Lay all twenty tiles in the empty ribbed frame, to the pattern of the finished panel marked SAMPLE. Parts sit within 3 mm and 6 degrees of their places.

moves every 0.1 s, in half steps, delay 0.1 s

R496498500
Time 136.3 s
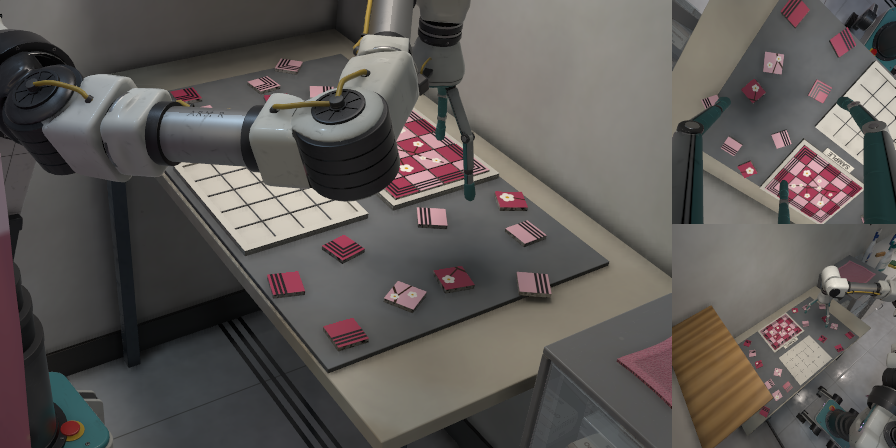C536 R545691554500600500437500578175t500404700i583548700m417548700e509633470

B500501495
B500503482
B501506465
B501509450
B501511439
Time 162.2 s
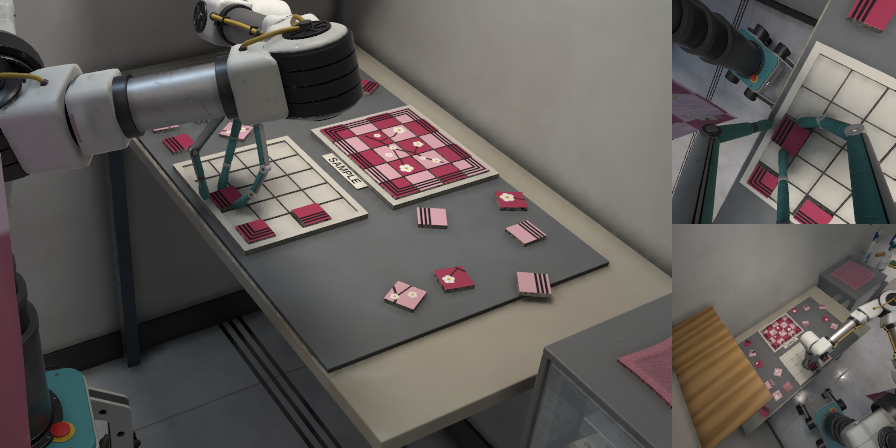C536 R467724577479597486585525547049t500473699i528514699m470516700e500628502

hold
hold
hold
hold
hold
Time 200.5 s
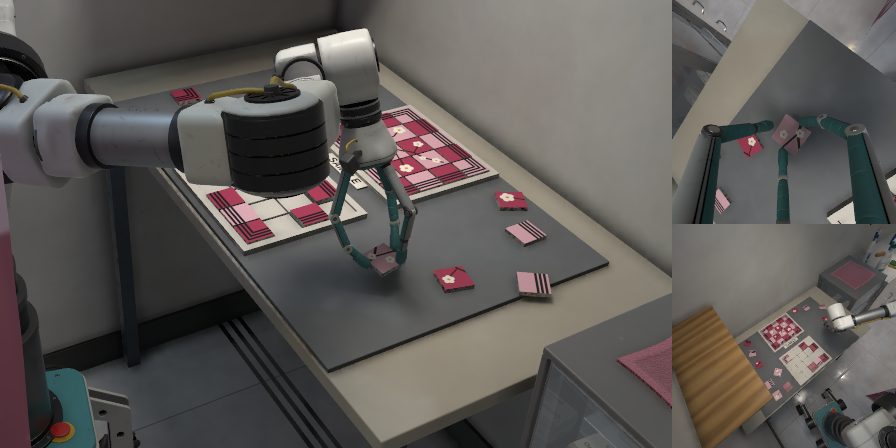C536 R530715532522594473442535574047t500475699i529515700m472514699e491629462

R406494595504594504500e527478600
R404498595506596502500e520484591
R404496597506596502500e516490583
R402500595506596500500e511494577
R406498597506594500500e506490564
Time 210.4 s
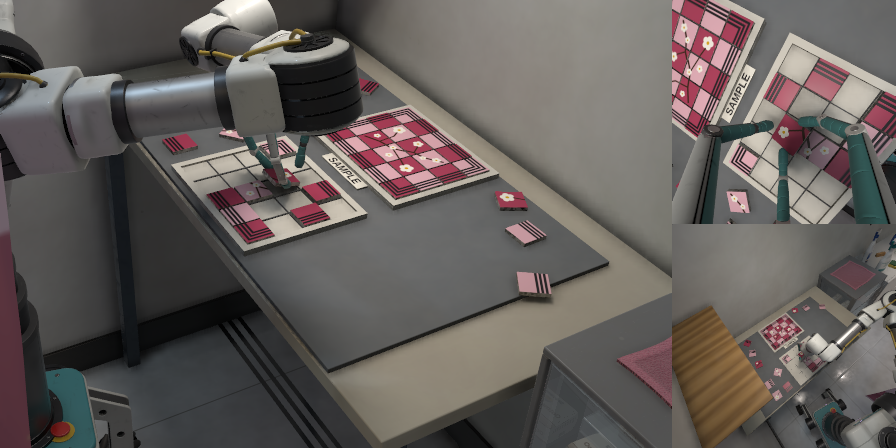C536 R493721592522597513417526451047t500475699i529515699m471515699e501630496

R496514502
R498514502
R498510502
R498506500
hold
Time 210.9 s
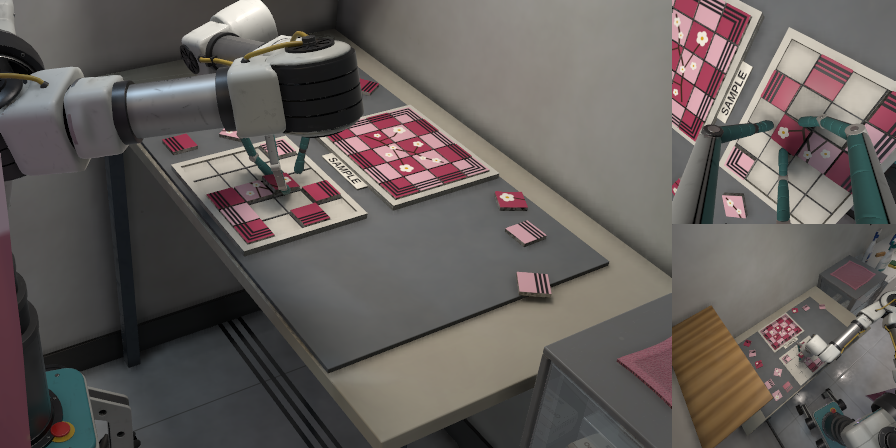C536 R493724592522597513417526450047t500475699i529515699m471515699e501631497

hold
hold
R500498502
Rt500494501i500502500m500501500
R500496502t500483501i509507500m492506500
R498490504t500477500i514509500m486509500
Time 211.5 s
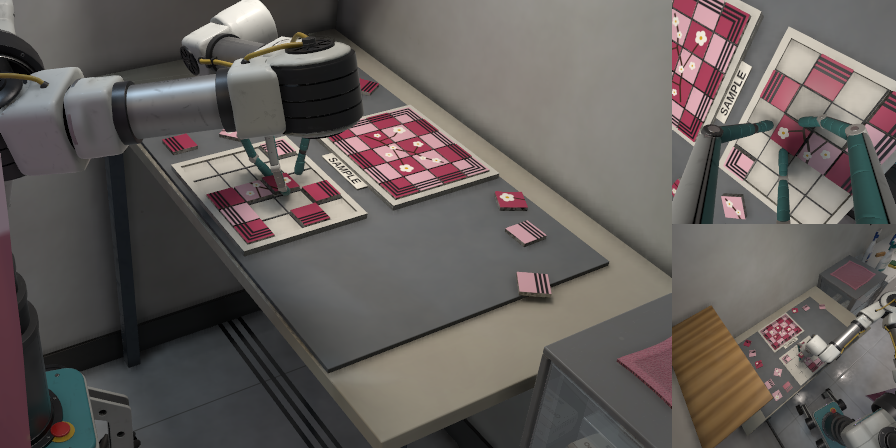C536 R493724592522597513417526450048t500475699i529515699m471515699e501632497

R489478513500492498500t500482500i513507500m487508500
R478466530502484496500i507504500
R460462557504468494500
R444466584507454491500
R431478603509442489500
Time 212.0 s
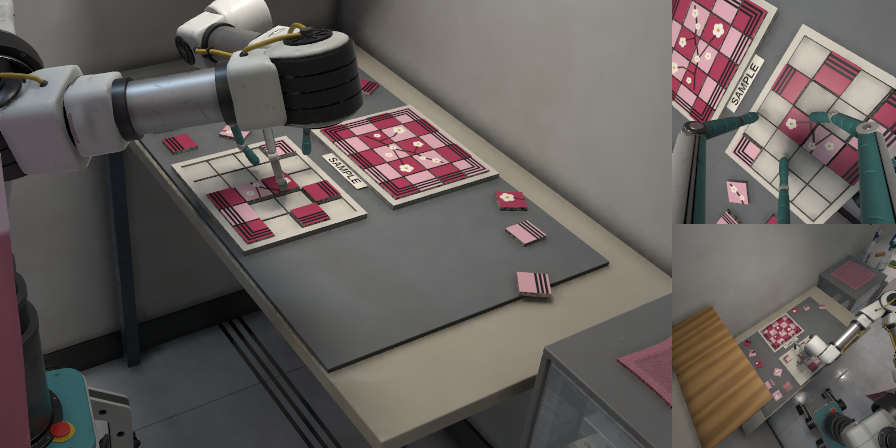C536 R490719597523596517423528443088t500449700i544525699m457525699e501629500

R424488612511436489500e499508570
R422494614513434491500e497510568
R422496616516434493500
R422498614516434495500
R422498614518432495500
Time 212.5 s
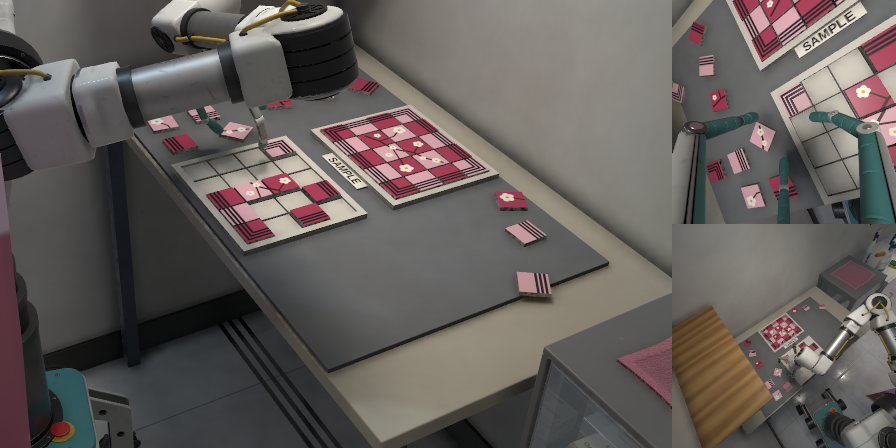C536 R474716623517592534460539417088t500449700i544525699m456525699e500630517

R426498613518432497500
R426498613518432499500
R428500611518434501500
R430502611518434503500
R435510605516438503500
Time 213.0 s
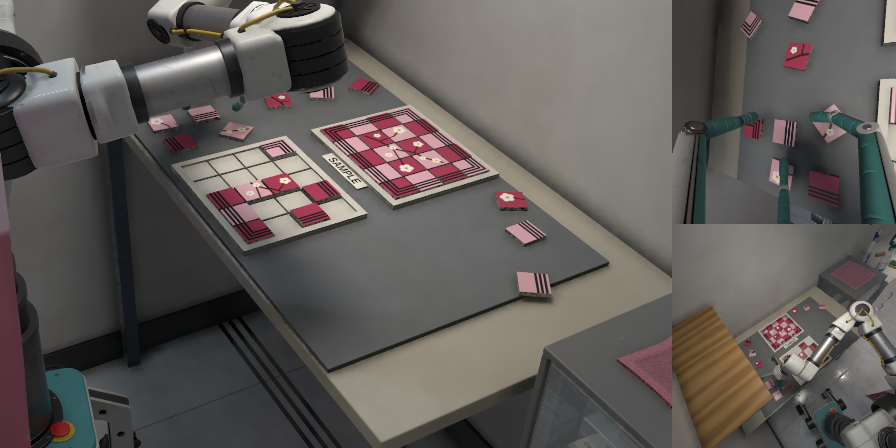C536 R455716650496587550507550414088t500449700i544525699m456525699e497636533

R442516594514446505500
R457524569510460503500
R471528544508474501500
R485520521504486500500
hold
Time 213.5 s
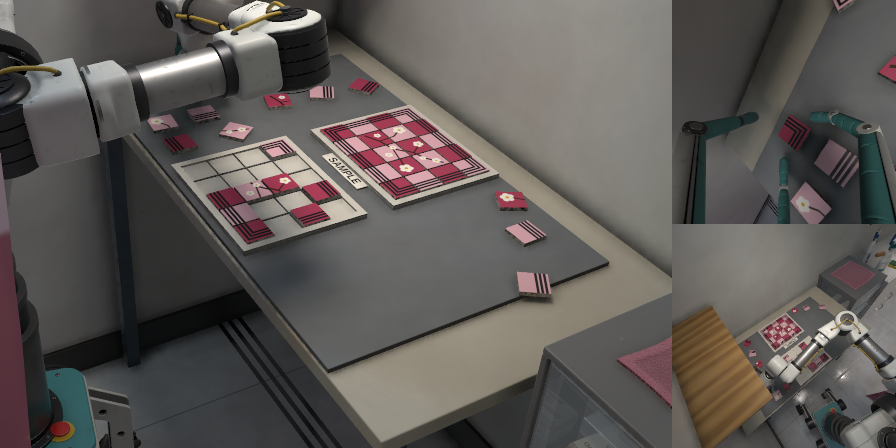C536 R442720669474582552536558427088t500449700i544525699m456525699e493644546

hold
hold
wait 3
R498500498
hold
hold
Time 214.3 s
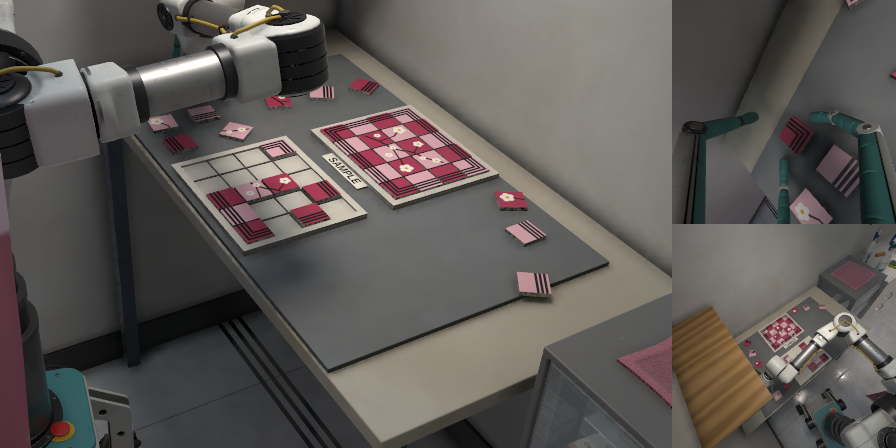C536 R442721669473581552538558428088t500449700i544525699m456525699e493646547

hold
R498516502t500503500i497499500m503499500e500508502
R498530504502500502500t500508500i493496500m507496500e500516502
R498528504t500512500i490494500m510494500e500518502
Rt500512500i490494500m510494500
Rt500512500i489495501m511495501
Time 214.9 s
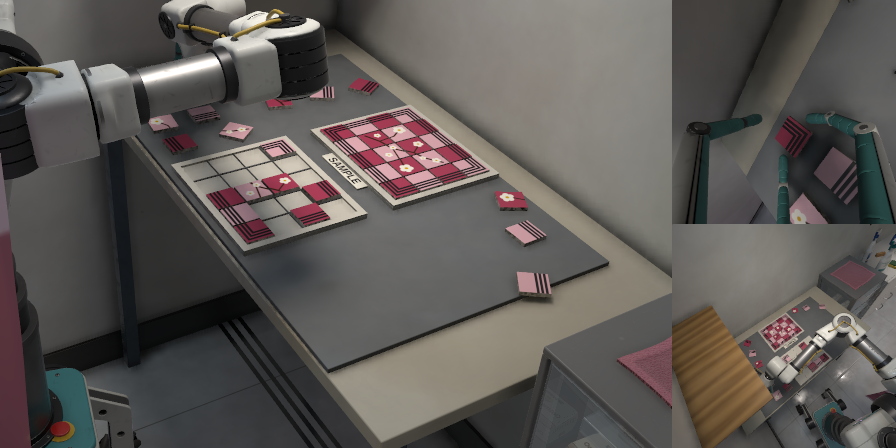C536 R442725670472581552538559429077t500455700i539522699m461522699e493647547

Rt500511500i489496500m511496500
Rt500505500i495499500m505499500
R496498500
R498482494t500502499i494498499m507498499
R499460484498502500500i493498499
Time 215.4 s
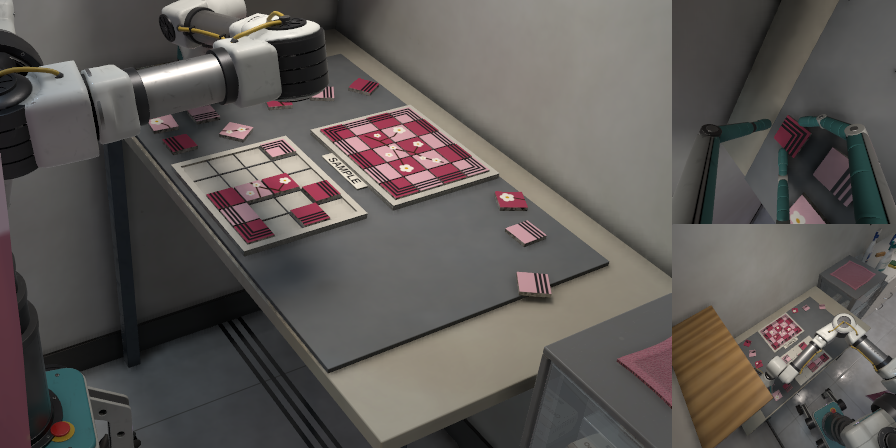C536 R442725670472580553538559429050t500471700i529515700m471515700e493648547

R507438455498510498500
R511430423498522498500
R517444393494546498500e534470407
R518466380492568499500e527488420
R516486389490586499500e516496449
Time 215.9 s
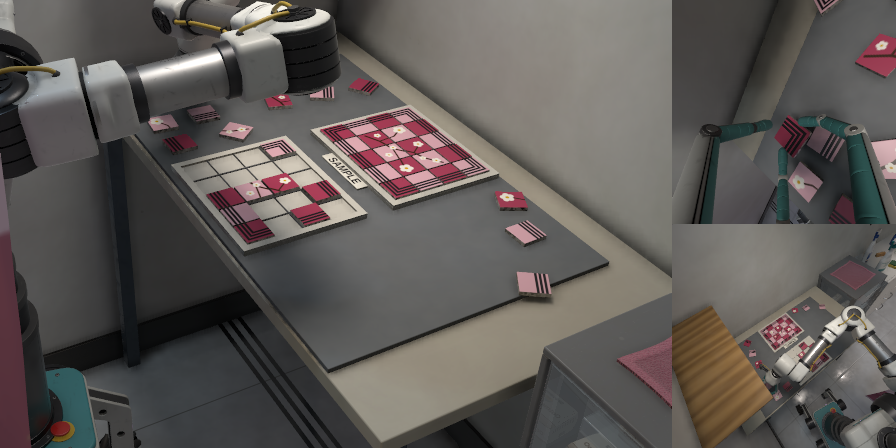C536 R445714658480582554528558423048t500473699i529515700m472514700e497640536

R513492405488592499500e503490486
R511496421488594501500
R509498433486596503500
R510500439488596505500
R510500445488596505500
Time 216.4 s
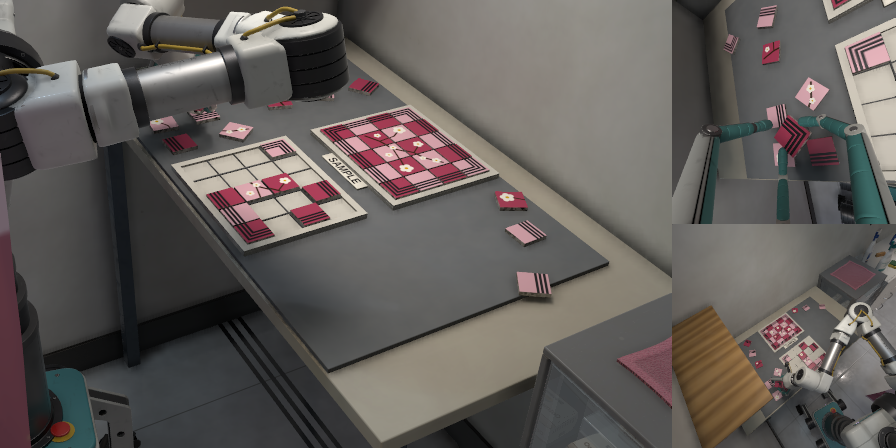C536 R451713635517586548470551419048t500473699i529515700m471514700e498638532

R510500447488596507500
R513498449489596509500
R511498451493596511500
R511500451495596510500
R511502453495596510500e491500519
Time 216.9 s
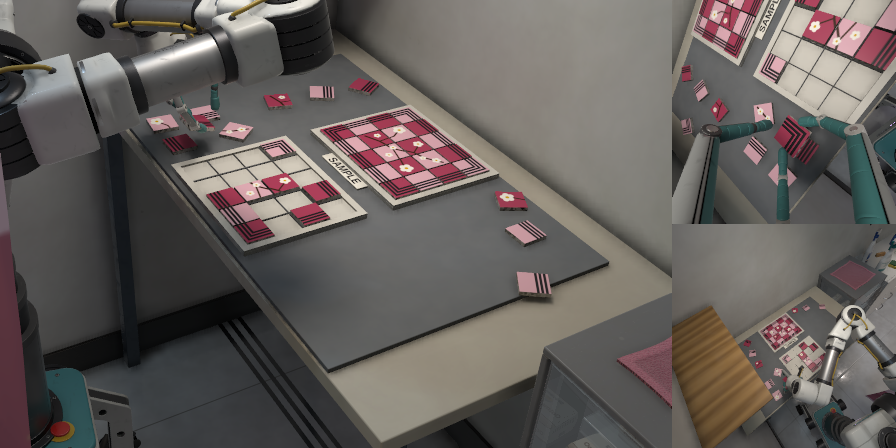C536 R455713621537591520419542459048t500473699i529515700m471514700e493635543

R511502455497594510500e493486509
R509502455499594510500e498486498
R509504455501594512500e507494483
R507506455503596512500
R507510455505594512500
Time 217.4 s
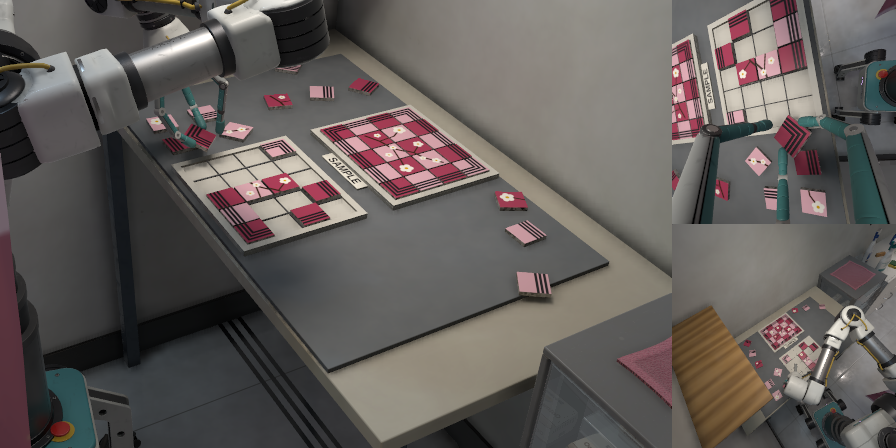C536 R457714608532594491409534525048t500473699i529515700m471514700e492633544

R503512460507588510500
R503514464507580508500
R502516474504562504500
R499516482502544502500
R497512490502524502500
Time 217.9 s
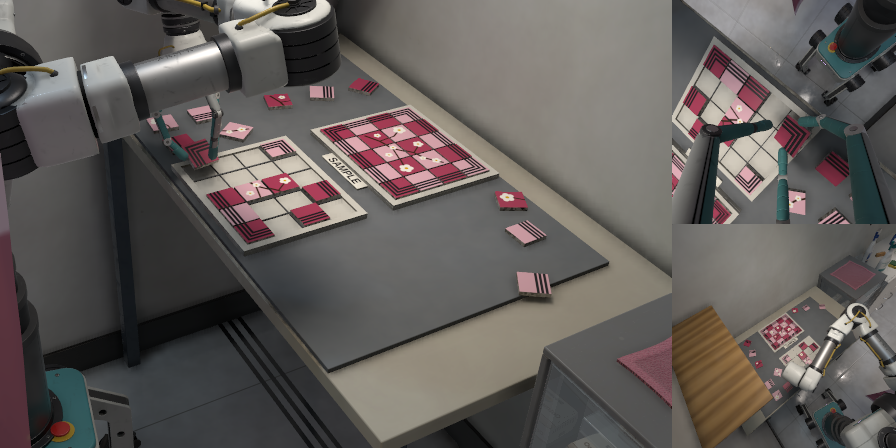C536 R458718598515597480442525578048t500473699i529515700m471514700e496636536

hold
hold
hold
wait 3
R498496502
hold
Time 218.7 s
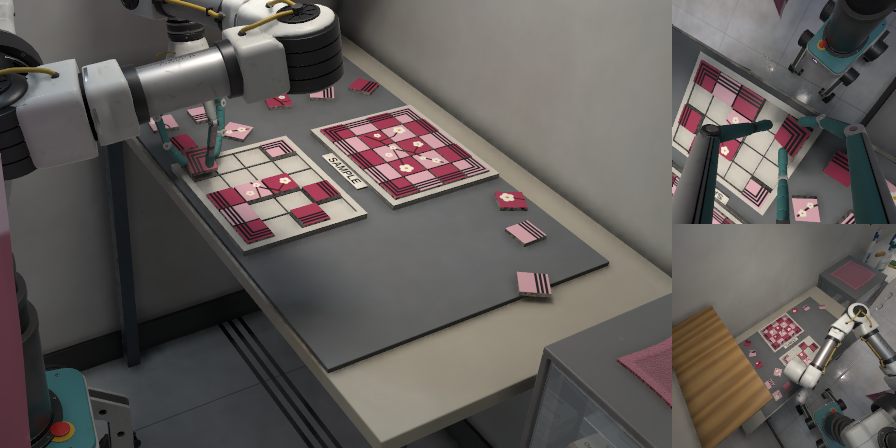C536 R458719597512597479451524584048t500473699i529515700m471514700e497638535

hold
hold
R496502502500500498500
R496508504500498498500
R496514504
R496518504
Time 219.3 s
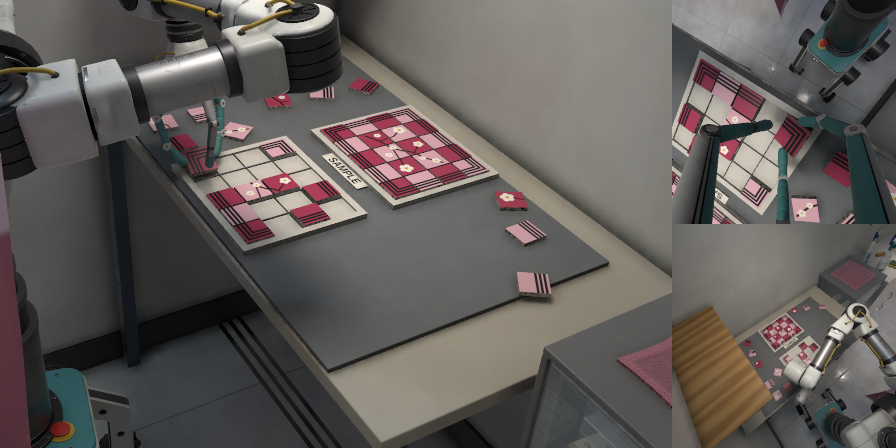C536 R458720597513597479450524583048t500473699i529515700m471514700e497638535

R496518502
R496516502
hold
R498504500
hold
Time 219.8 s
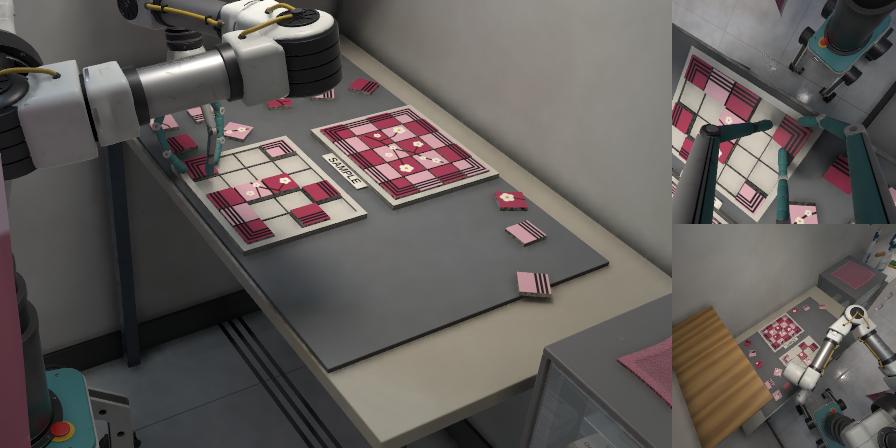C536 R457724598513597479450525583048t500473699i529515700m471514700e497640536

hold
hold
Rt500498500i496500499m504500499
R500498500t500489501i503504500m496504500
R500496500t500480501i512509500m488509500
R498492500502498500500t500480501i514510500m486509500
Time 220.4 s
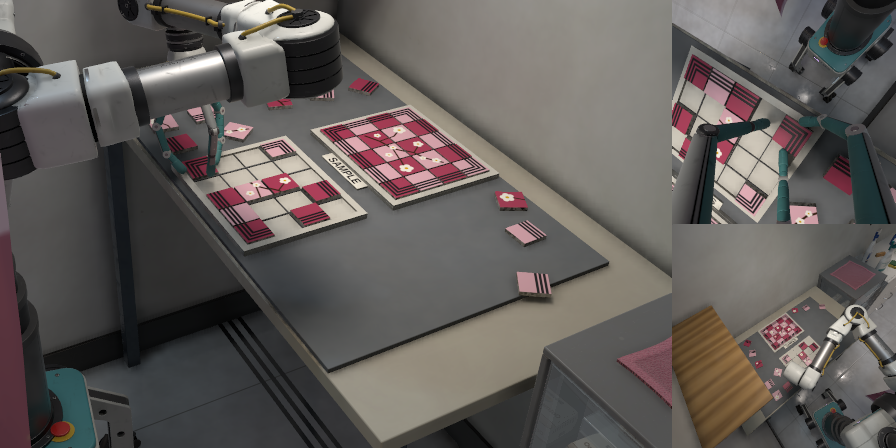C536 R458724597513597479450524583057t500465699i530516699m469517700e497640536

R498486504506486502500i514509500
R501482508511472507500t500496500i508505500
R503480516515452513500i502501500e513504459
R506482524515434517500i499499500
R505482538513420515500
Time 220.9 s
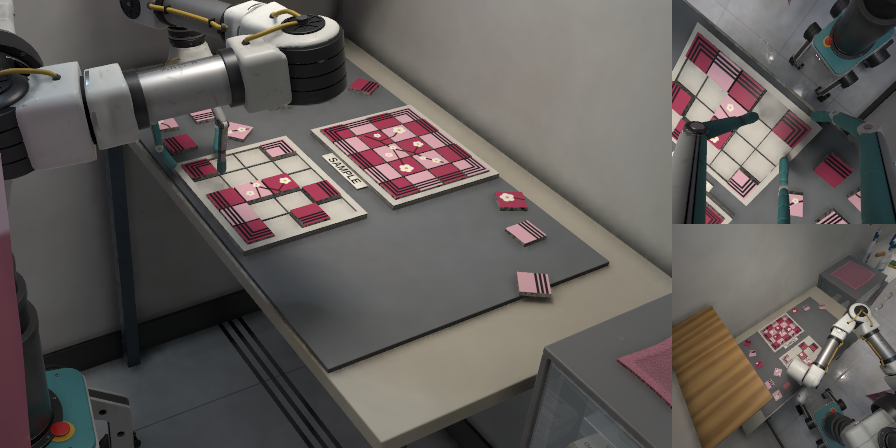C536 R458721599512598487437518576089t500450700i546527700m457525700e498640532

R503486546509412511500
R500486556502410504500
R496488562500408496500
R489488569499410484500
R485490573500414470500
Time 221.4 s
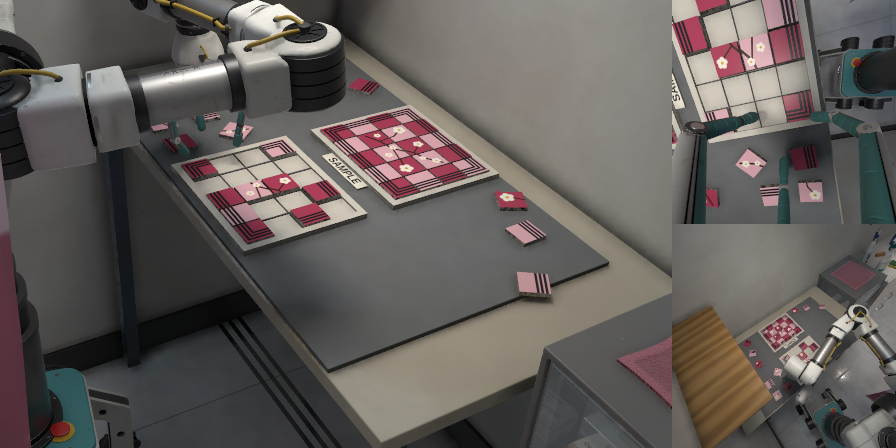C536 R459718612509600499401509513088t500450700i544526700m457525700e498643532

R477492574505424452500e460462583
R471494576514436437500e450452588
R468498584523448430500
R466502595527460430500
R471510604524472446500
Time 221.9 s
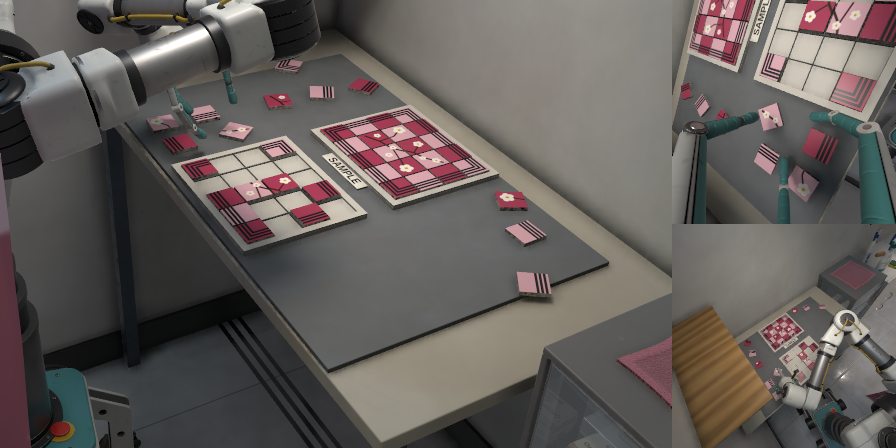C536 R456716631546587520420550466088t500450700i544526700m457525700e488635552

R479518606518484467500
R488524585
R494528557504498496500
R496518528
R497508510
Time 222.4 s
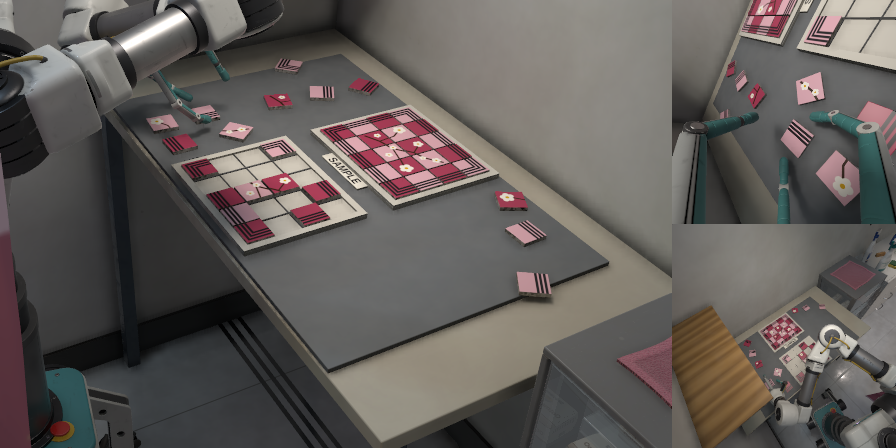C536 R454720650560573532436568465088t500450700i544526700m457525700e475636569

hold
hold
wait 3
R500498498
hold
hold
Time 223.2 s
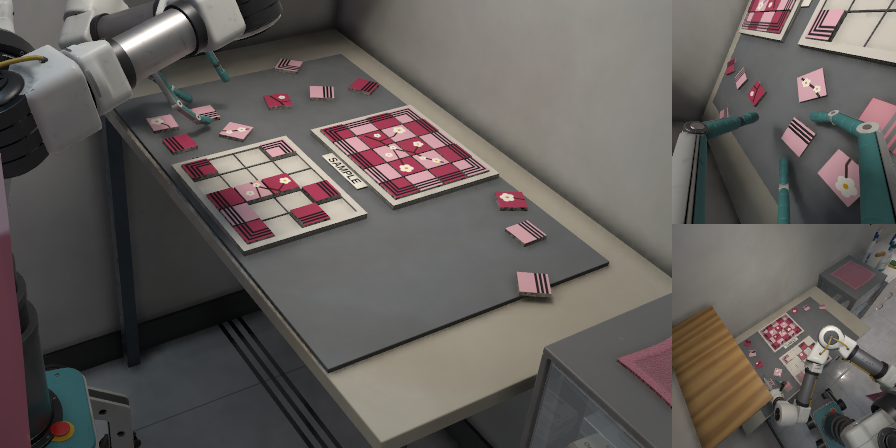C536 R454721652560573533436568465088t500450700i544526700m457525700e475637570

hold
R496516498500500498500t500503500i498499500m503499500
R496530500t500508500i493496500m507496500
R496530500t500512500i490494500m510494500
Rt500512500i490494500m510494500
Rt500513499i489496500m511496500
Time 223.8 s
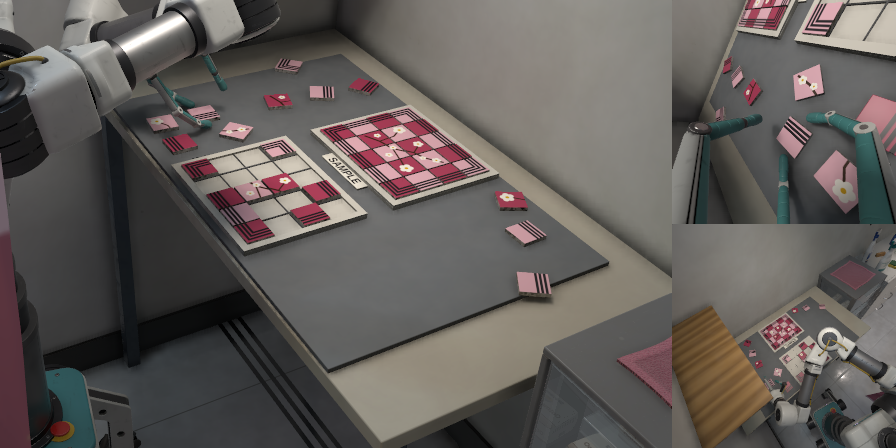C536 R454724651560573533436568465077t500456700i540522699m461521699e474639571

Rt500506499i488496500m511496500
Rt500505500i495500500m505499500
R500496498t500500501m502501500
R499480492t500504500i494499499m506499499
R503460480t500503499
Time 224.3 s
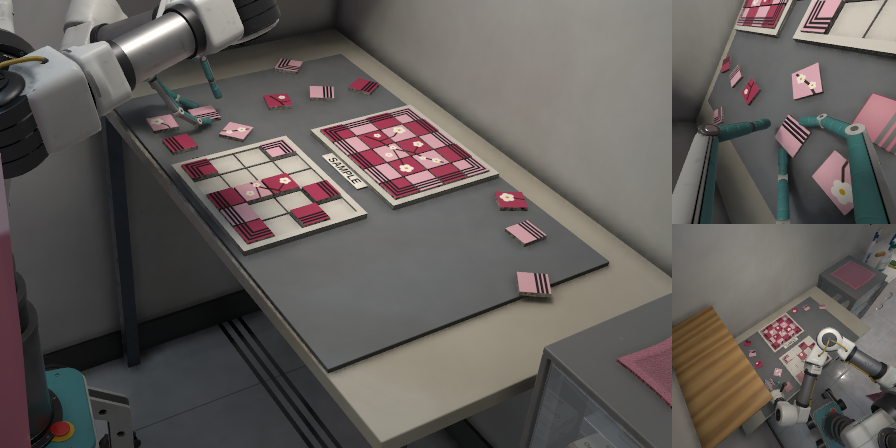C536 R454725651560573533436568465051t500470700i530515700m471515700e474639571

R509440449500500502500
R516436413496504506500
R526450384490512523500
R533470371481522539500
R538488377476534558500
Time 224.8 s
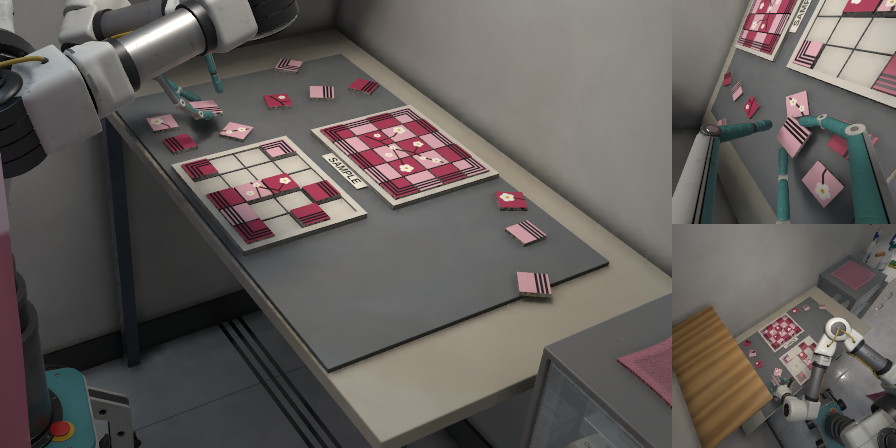C536 R456715638557577530432564465049t500473699i529516700m472515700e482632560

R538496389475546568500
R535500401481560568500
R530502406488572559500e548534386
R522504412497584538500e533520403
R514504417499590520500
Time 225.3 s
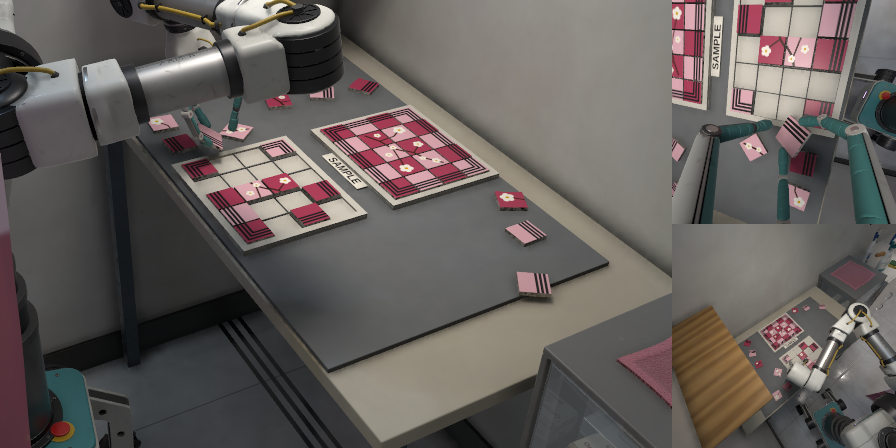C536 R462715610520598503402520491049t500473699i529515700m472515700e498638532

R507504427498594504500
R502508436493594492500
R495510450482588475500
R490510467471580464500e468448586
R487508483459566457500e443420628
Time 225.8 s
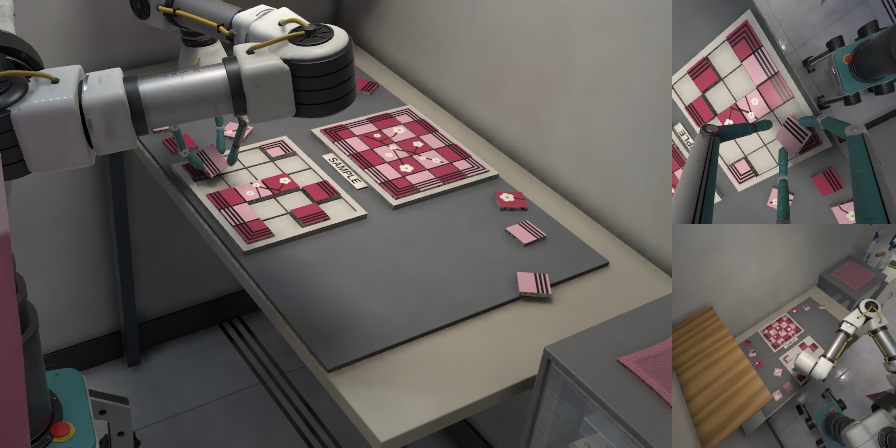C536 R464717594512599492416515552049t500473699i529515700m472515700e500637522

R489510493455552459500e419404640
R492510499460536467500e422430622
R494512500468524476500
hold
R498504500494506494500
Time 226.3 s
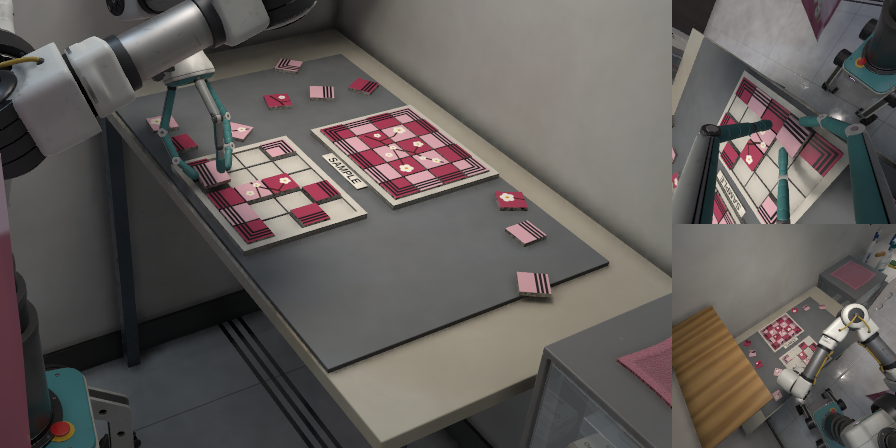C536 R463719588529584455454554571049t500473699i529515700m472515700e485622550

hold
R498498498500500500500
hold
R498498500
hold
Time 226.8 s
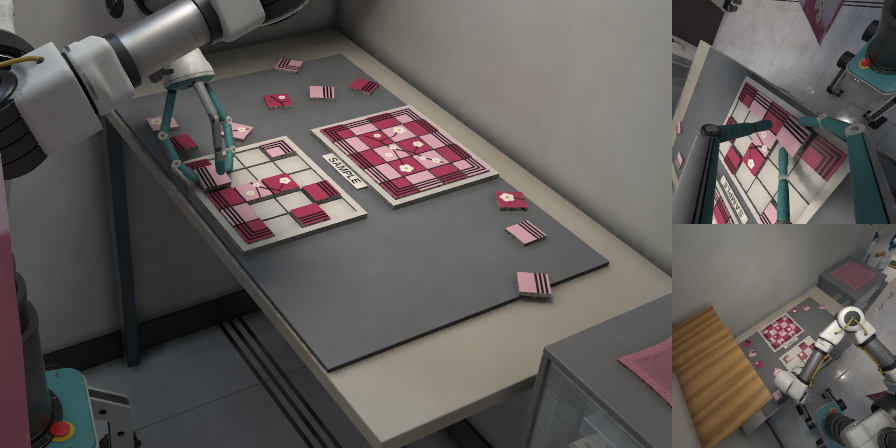C536 R464720587530581449459559570049t500473699i529515700m472515700e484622552

hold
hold
R496498502
hold
hold
R498498502
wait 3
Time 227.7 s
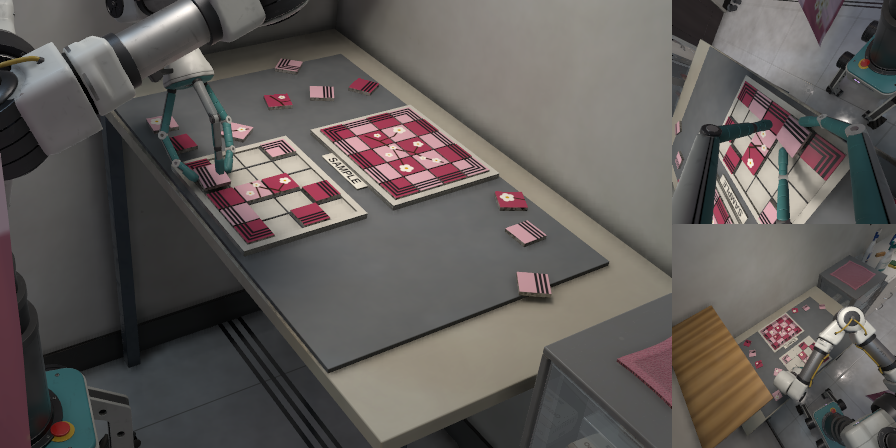C536 R463720588530581450459559570049t500473699i529515700m472515700e484623553

R498502500500498500500
R498506502
R498512502498498500500
R498514502
R498512500
hold
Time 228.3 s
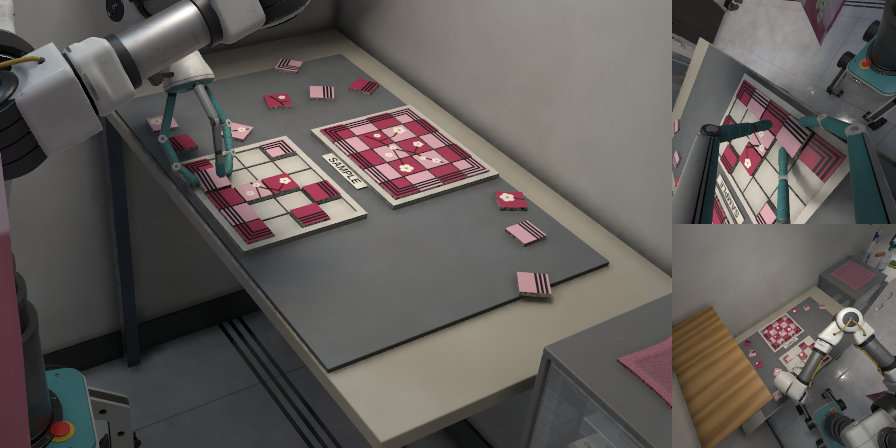C536 R463722588530581449458559569049t500473699i529515700m472515700e484624553

R498502498
hold
hold
hold
Rt500498500i496499499m504499499
Rt500489501i503504500m496504500
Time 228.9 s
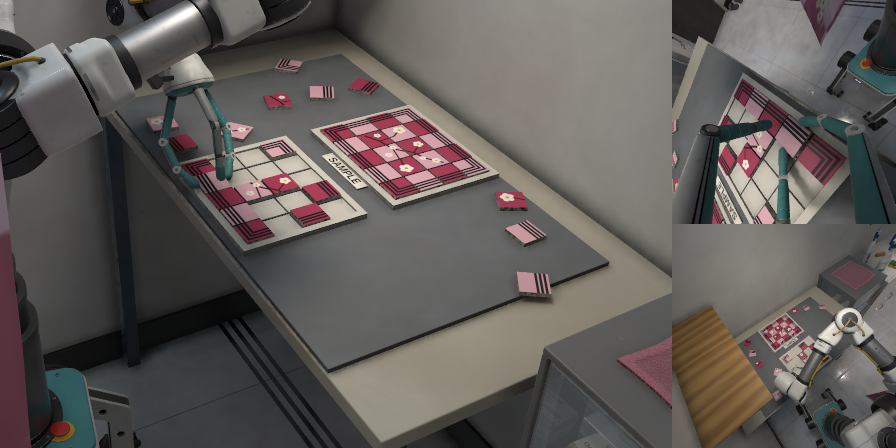C536 R464723588530581449458559569049t500473699i529515700m472515700e484625553

Rt500480501i511508500m488509500
Rt500481500i514509500m485510500
Ri514510501
R498500500t500496500i512510501
Ri510509500
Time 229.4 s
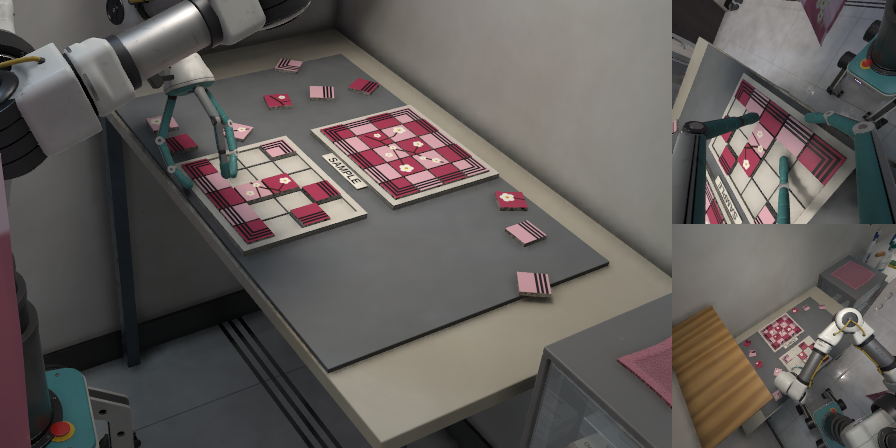C536 R464722588530581449458559569081t500451699i539520699m459524700e484624553

Ri500500499m496503500
Ri497498500
R500496500m496504500
R498490502500492502500m495504500
R494480506502480502500i499499500
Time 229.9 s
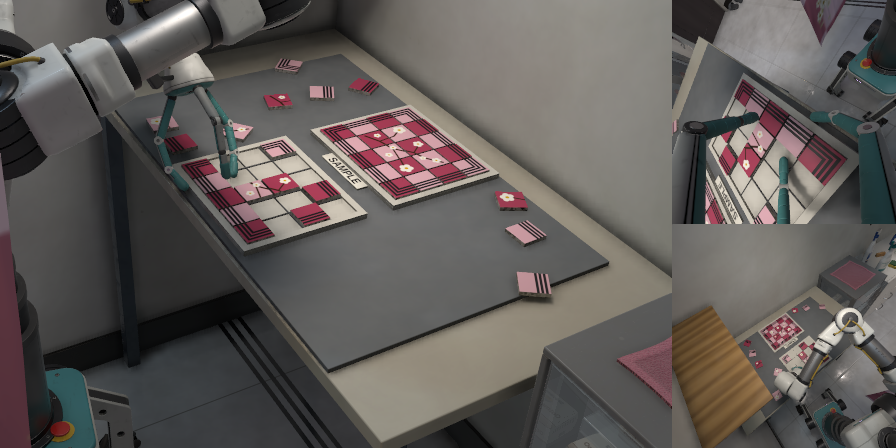C536 R464722588530581449458559569088t500450700i544526700m457525699e484624553

R489476513502462502500m499501500
R483474521504444502500m502499500
R480478527504430504500
R476482534504422504500m502499500e496482496
R475484538502418506500
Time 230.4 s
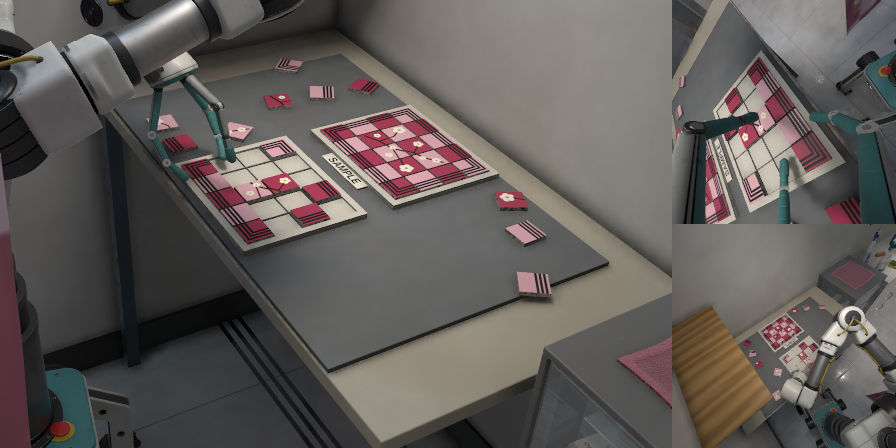C536 R462718593545583466433556549089t500450700i544525700m456526699e484621553

R471488542502416506500
R469490550502416506500
R464494559503416508500
R457496573500418506500
R448496590498422506500
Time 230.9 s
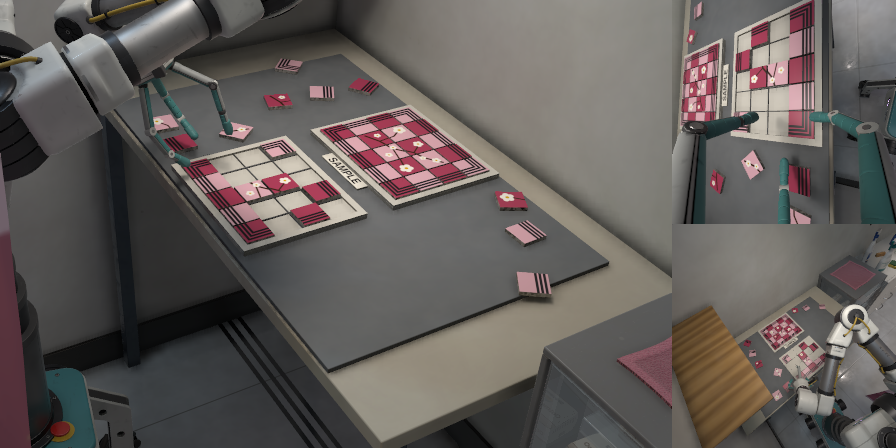C536 R457716604552585497415552504089t500450700i544525700m456526699e484620551

R439498606498434504500
R436500615500452504500
R436508613500470502500e456514565
R439516604
R450522584502494500500
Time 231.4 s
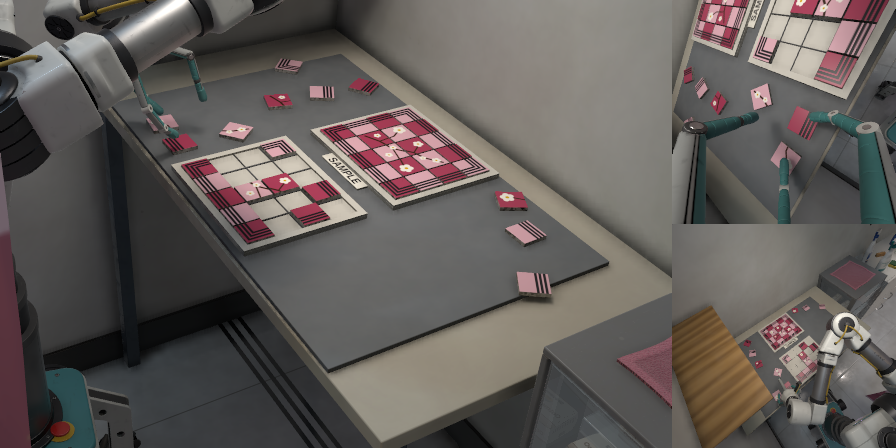C536 R442717631545587520421549463089t500450700i544525700m456526699e478623561

R466528557
R482524531
R493514513
hold
hold
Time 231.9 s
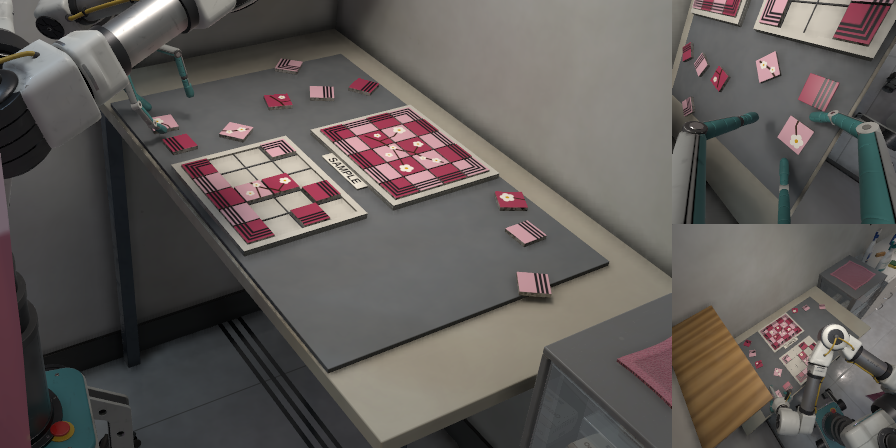C536 R436722641544587521421549462089t500450700i544525700m456526699e470627571

hold
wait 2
R500498498
R500498496
hold
R498498498
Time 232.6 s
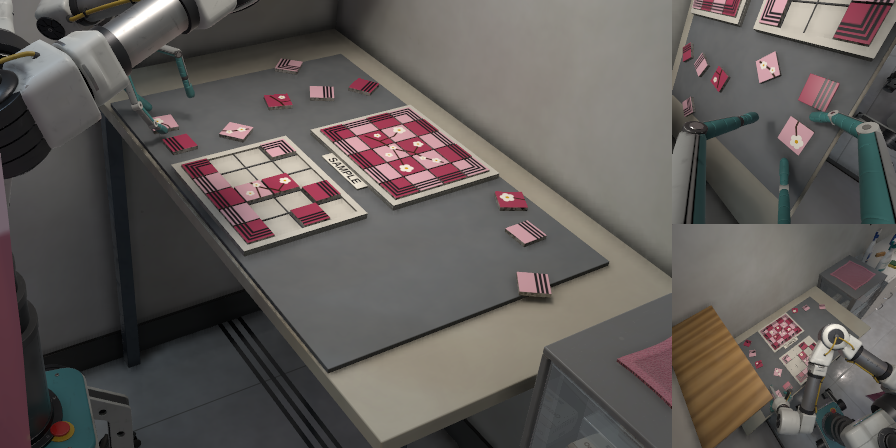C536 R437722641544587521421549463089t500450700i544525700m456526699e471627571

hold
hold
R496514500498500500500t500506500i495497500m505497500
R496528502t500511500i490494500m510494500
R496528502t500512500i490494500m510494500
Rt500512500i490494500m510494500
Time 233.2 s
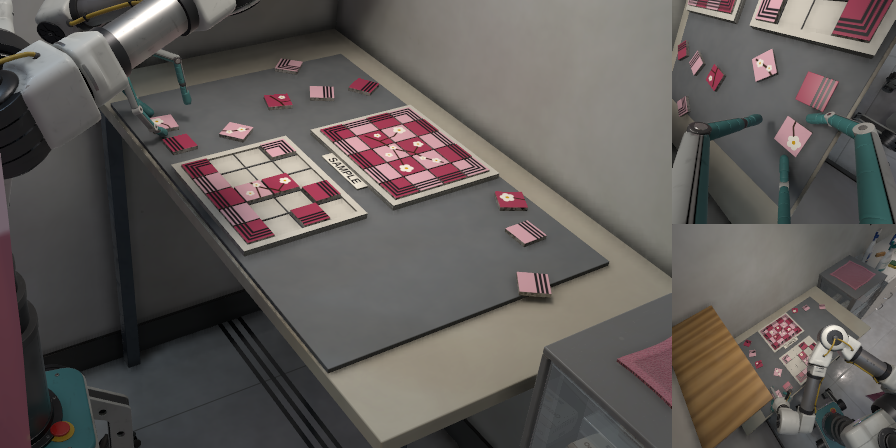C536 R436725641544587520421549462072t500458700i537521700m463521699e470628571

Rt500512500i489495500m510495501
Rt500505500i490496500m510496501
Rt500504500i495498500m505499500
R502498498500500500500t500503499i495499499m504499499
R506482496t500504499i494498499m506499499
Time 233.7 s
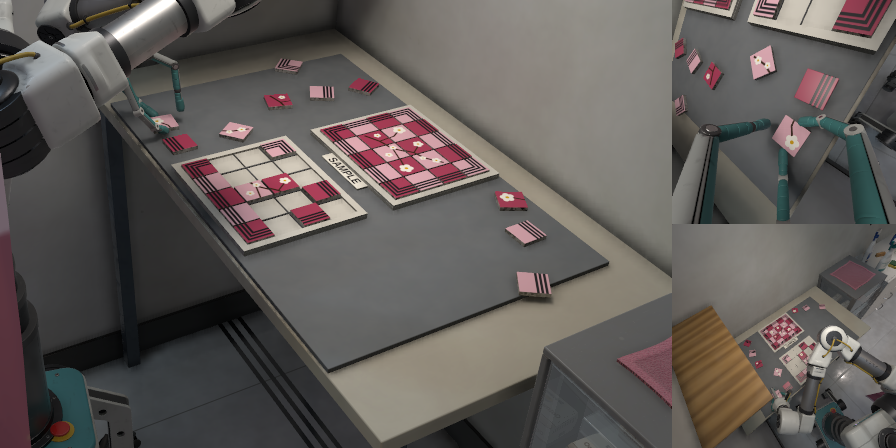C536 R436726641544587521421548462050t500471700i529515700m471515700e470629572

R515462489
R538442471
R565438449500502500500i495499499
R591452432500508500500
R607472420498518502500
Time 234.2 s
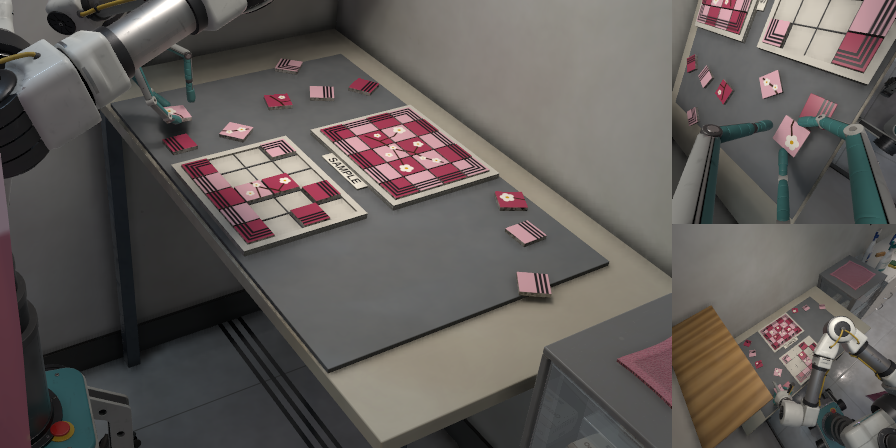C536 R445717635544588521421548463048t500474699i528514700m471515700e476624564

R614488416498536502500
R612494416498556504500
R601496425498574504500
R588498436498584506500e518500465
R572502447498590506500
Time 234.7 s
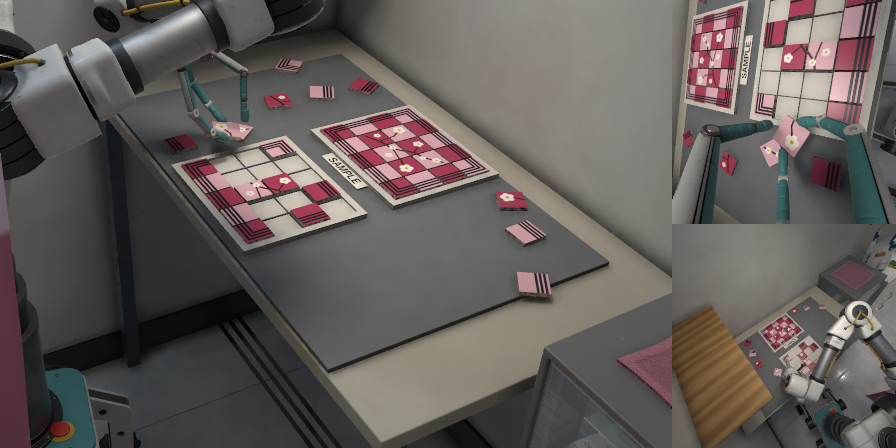C536 R470714616545589503411545495048t500474699i528514700m471515700e489622544

R561504456500592506500
R550508462502592506500
R544510467502590506500
R536512469502586506500e511516487
R530514476502576504500e509514489
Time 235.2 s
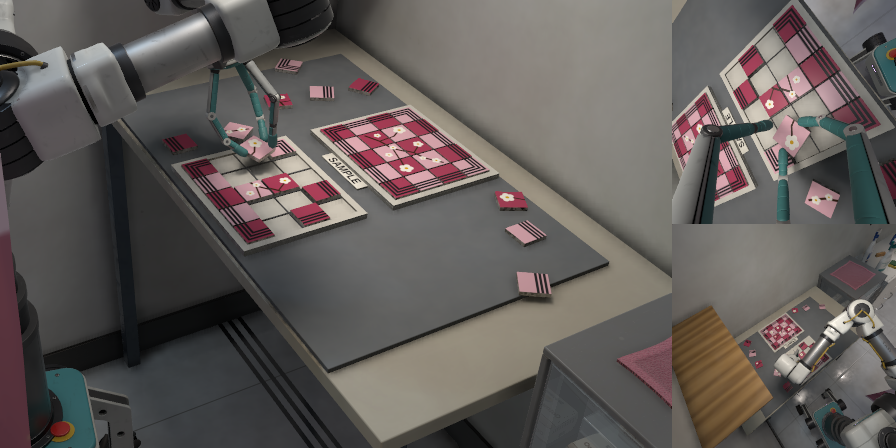C536 R482716604531592476427540556048t500474699i528514700m471515700e491624540

R521516483502560502500
R513516487502542500500
R506512494502524500500
hold
hold
